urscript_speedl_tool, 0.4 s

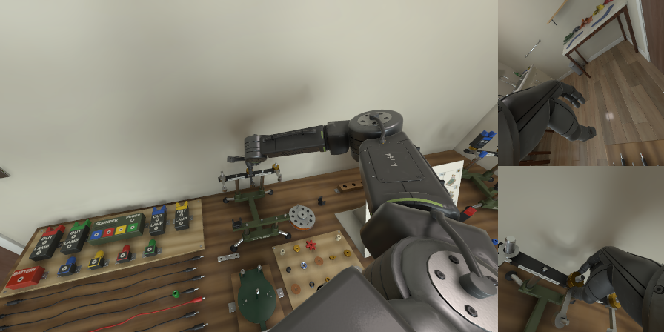R 6 518 530, 0 100 -1, -1 1 100, 12, tips 12 22 104, 14 56 105, 6 37 54, -8 33 49, -17 33 44. L -800 429 -72, 0 100 -1, 82 0 57, 44, tips 12 -11 105, 20 -67 105, 6 -68 105, -8 -34 55, -18 -33 50. Base. Head -30 43. Camera 1539, 0 68 73, 100 0 0

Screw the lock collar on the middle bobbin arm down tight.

speedl(in_tool([0.003, 0.000, 0.000, 0.00, 0.00, 0.60]), a=5) # right
rq_move(255) # right
set_thumb([0.000, 0.000, 0.000]) # right
set_index([0.000, 0.000, 0.000]) # right
set_middle([0.000, 0.003, -0.004]) # right
set_ring([-0.002, 0.002, -0.002]) # right
set_little([-0.001, 0.003, -0.001]) # right
speedl(in_tool([0.001, -0.001, 0.001, 0.00, 0.00, 0.00]), a=5) # left
rq_move(115) # left
set_thumb([0.000, 0.000, 0.000]) # left
set_index([0.000, 0.000, 0.000]) # left
set_middle([0.000, 0.000, 0.000]) # left
set_ring([0.000, 0.000, 0.000]) # left
set_little([0.000, 0.000, 0.000]) # left
set_base([0.000, 0.000, -0.002])
set_head([0.00, 0.00])
